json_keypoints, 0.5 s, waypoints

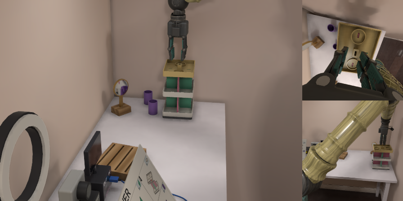R 764 -513 268, -1 0 -100, -99 -11 1, 36. Base. Camera 280 1058 765, 33 -86 -40, -93 -36 0
{"arm": {"points": [765.3, -513.6, 388.0, 792.0, -510.2, 267.8, 736.5, -516.5, 268.3]}, "base": [0.0, 0.0, 0.000]}

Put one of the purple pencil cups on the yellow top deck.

{"arm": {"points": [816.1, -483.6, 392.1, 843.0, -504.9, 270.7, 776.3, -464.8, 273.9]}}
